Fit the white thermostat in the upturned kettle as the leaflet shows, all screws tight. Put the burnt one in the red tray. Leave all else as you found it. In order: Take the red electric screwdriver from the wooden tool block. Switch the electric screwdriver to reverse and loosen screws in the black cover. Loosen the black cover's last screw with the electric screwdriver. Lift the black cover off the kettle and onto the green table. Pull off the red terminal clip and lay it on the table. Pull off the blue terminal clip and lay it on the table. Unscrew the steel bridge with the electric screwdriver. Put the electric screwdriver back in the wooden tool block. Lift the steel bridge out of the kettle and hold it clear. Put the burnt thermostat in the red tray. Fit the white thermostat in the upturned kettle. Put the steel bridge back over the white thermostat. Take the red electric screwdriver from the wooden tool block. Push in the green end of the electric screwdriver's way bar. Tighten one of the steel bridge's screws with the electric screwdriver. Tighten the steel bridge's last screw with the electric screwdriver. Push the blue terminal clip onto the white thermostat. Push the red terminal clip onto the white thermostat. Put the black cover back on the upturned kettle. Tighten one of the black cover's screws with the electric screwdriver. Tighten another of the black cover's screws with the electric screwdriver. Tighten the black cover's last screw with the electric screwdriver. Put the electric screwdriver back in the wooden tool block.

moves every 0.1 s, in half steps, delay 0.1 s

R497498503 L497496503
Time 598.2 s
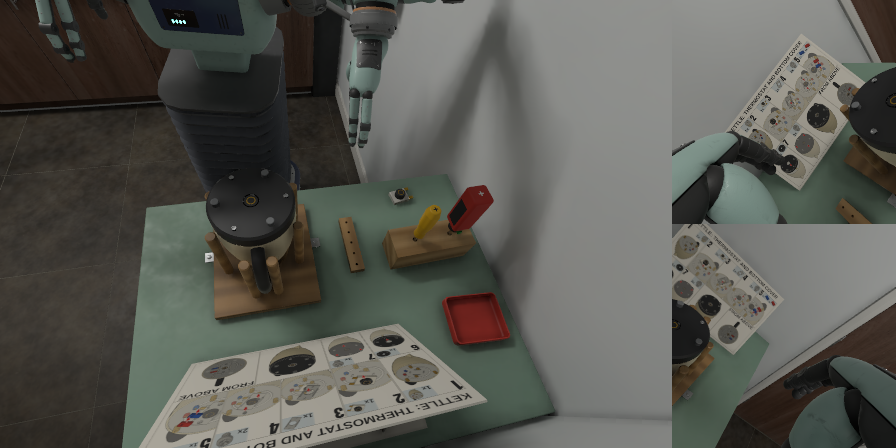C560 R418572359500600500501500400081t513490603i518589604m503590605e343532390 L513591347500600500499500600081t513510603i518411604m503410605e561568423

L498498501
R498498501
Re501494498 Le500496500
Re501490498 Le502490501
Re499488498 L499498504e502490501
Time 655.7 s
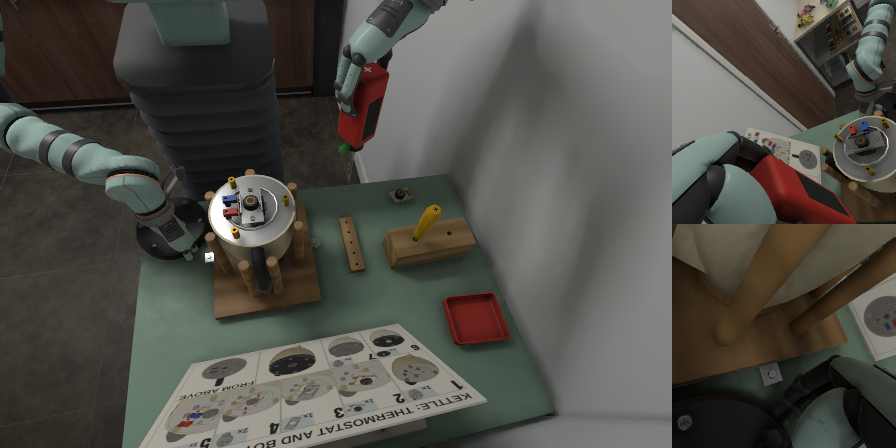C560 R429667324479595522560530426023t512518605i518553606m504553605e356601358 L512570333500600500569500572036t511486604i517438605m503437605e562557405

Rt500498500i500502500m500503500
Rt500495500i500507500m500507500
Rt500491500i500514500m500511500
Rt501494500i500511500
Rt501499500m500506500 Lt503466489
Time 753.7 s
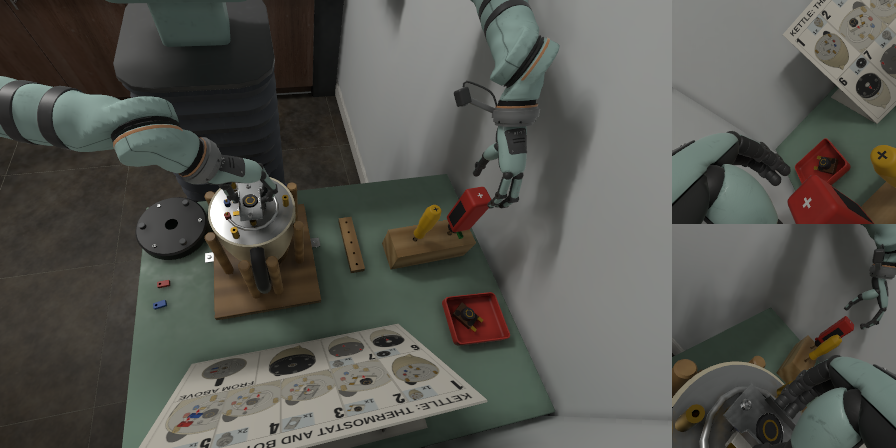C560 R470620326499600500598501522033t513516604i517561605m504561605e377567330 L576613332500600500478500597058t513496605i518426606m504426606e564561428

hold
R499498502
R499496504
R496496505
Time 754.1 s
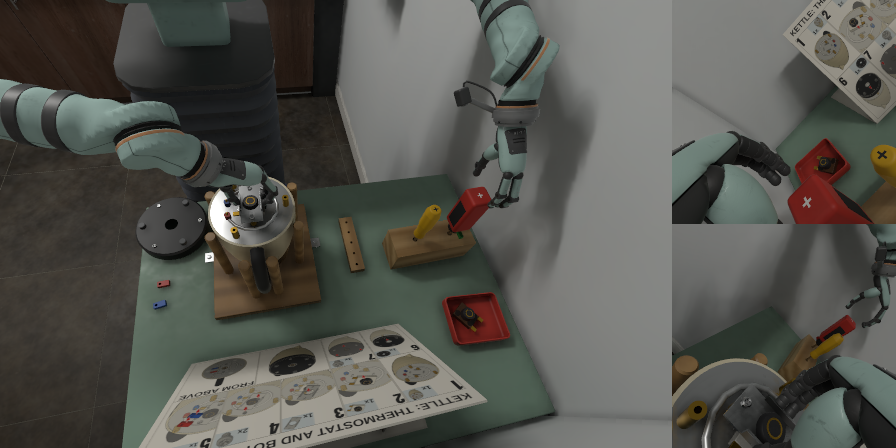C560 R470621326499600500598501522033t513516604i517561605m504561605e377567331 L576613332500600500478500597058t513496605i518426606m504426606e564561428

R494496505
R496498501t500521495i501487497
R496498499
R498496499
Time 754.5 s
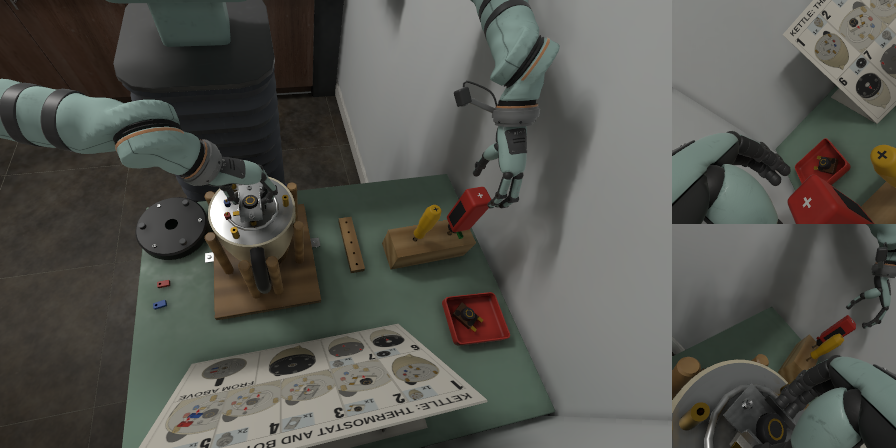C560 R470621326499600500598501522033t513516604i517561605m504562605e377567331 L576613332500600500478500597058t513496605i518426606m504426606e564561428

hold
R498498501
R497500503
R497504503
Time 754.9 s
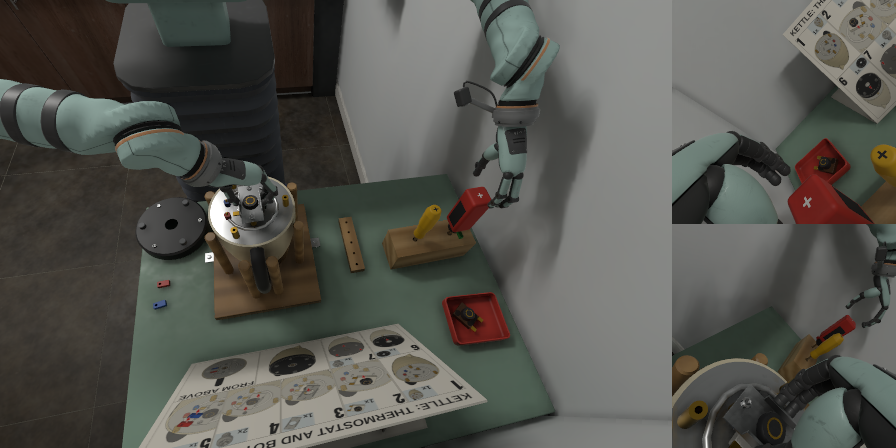C560 R470622326499600500598501522033t512516604i518561605m504562605e377567331 L576613332500600500478500597058t513496605i518426606m504426606e564561428

R497504503
R498502501t503521495
hold
hold
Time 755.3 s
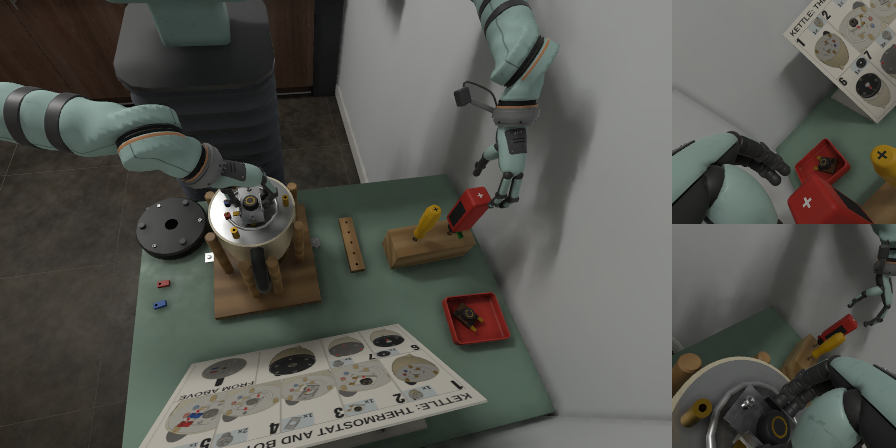C560 R470623326499600500598501522033t512516604i518561605m504562605e377568331 L576613332500600500478500597058t513496605i518426606m504426606e564561428

hold
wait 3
R495498503
hold
hold
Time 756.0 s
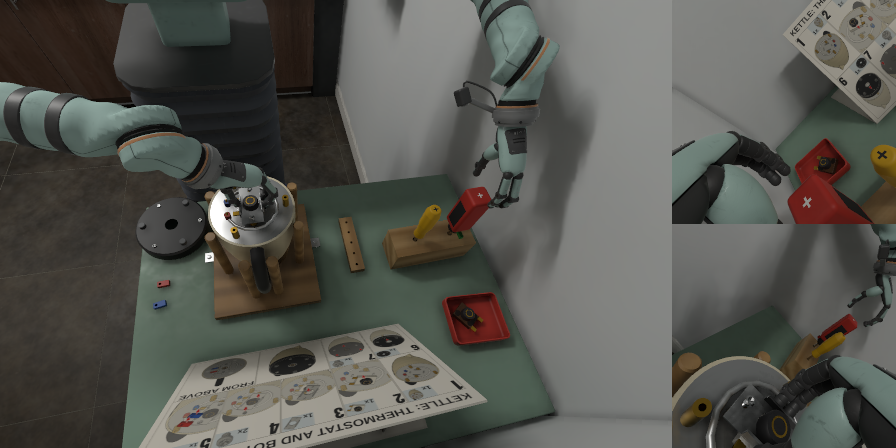C560 R470623326499600500598501522033t513516604i518561605m504562605e377568331 L576613332500600500478500597058t513496605i518426606m504426606e564561428

Rt502516497i499490498m500495499
Rt501505500i500497500m500498500
Rt500499500i500501500m500501500
Rt500499500m500501500
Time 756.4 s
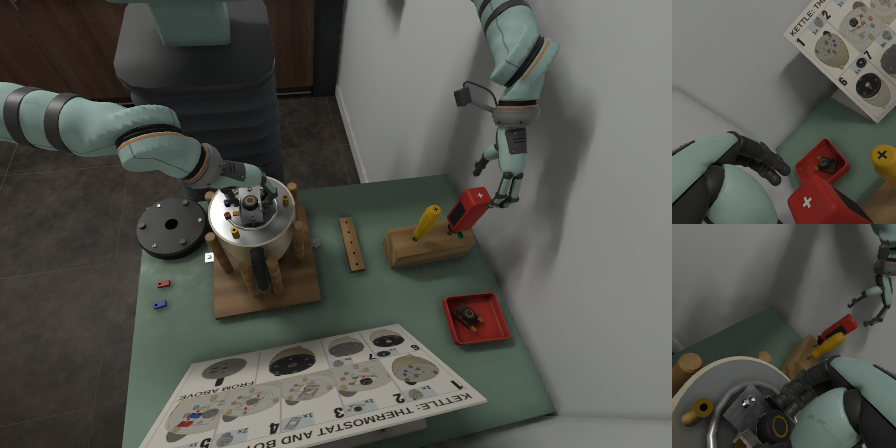C560 R470623326499600500598501522034t513515605i518562605m504562605e377568331 L576613332500600500478500597058t513496605i518426606m504426606e564561428

Rt500498500i500502500m500502500
Rt500498500i500502500m500502500
Rt500495500i500504500m500505500
Rt500497500m500503500
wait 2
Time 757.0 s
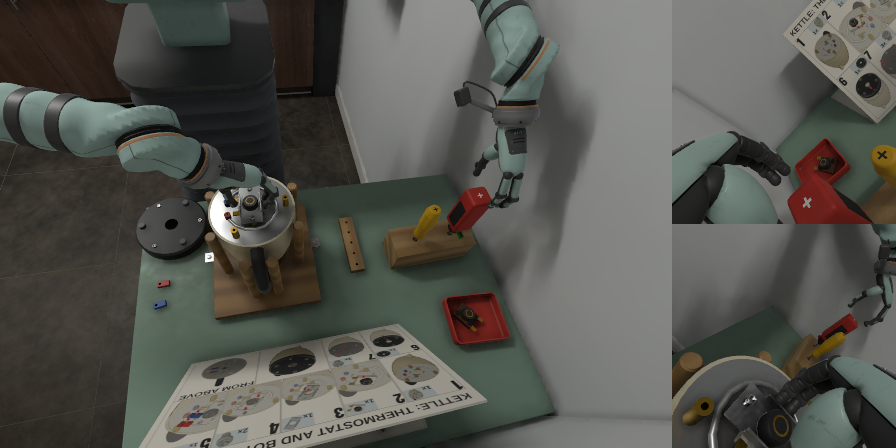C560 R470623326499600500598501522044t513511605i518567605m504567605e377568331 L576613332500600500478500597058t513496605i518426606m504426606e564561428

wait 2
R498488501 L498504501502500499500
R498478501 L496516499
R498464501 L495530496501502496500e492530491
R496452501t500504500i500497500m500497500 L495542496501502496500e489538488
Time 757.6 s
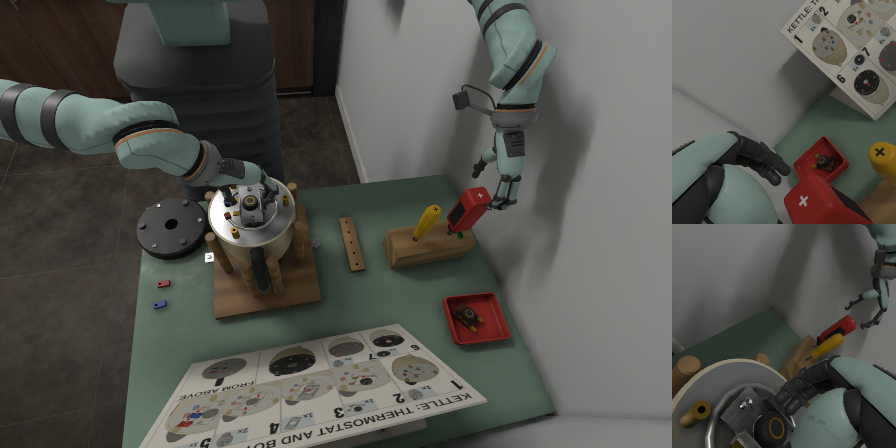C560 R470621326499600500598501522044t513511605i518567605m504567605e376567330 L576615332500600501478499597058t513496605i518426606m504426606e564563427

R491452502502500492500t500506500i500495500m500495500 L496544501
R485454500503500484500m500495500 L497540503
R478458498505500476500t500505500i500495500m500495500 L495530503
R473462498507500469500t500505500i500495500m500495500 L496516501t500498500i500501500m500503500
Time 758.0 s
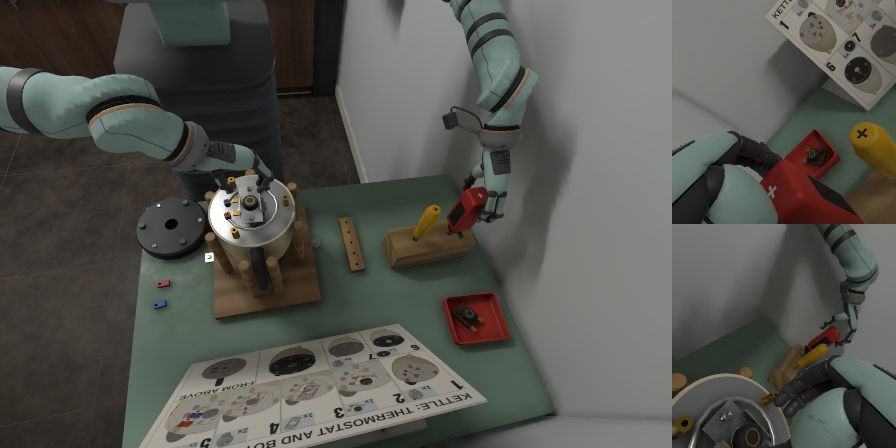C560 R468611326505600501597495522036t513515605i518563605m504563605e372563329 L575625332501600501479499598058t513496605i518426606m504426606e562570426

R471466498508500467500t500505500i500495500m500495500 L498506501t500495500i500503500m500505500
R471468498508500467500t500505500i500495500m500495500
R472470496508502467500t500505500i500495500m500495500 Lt500496500i500503500m500505500
R474472496506502466500t499505500i500495500m500495500 Lt500496500i500503500m500505500
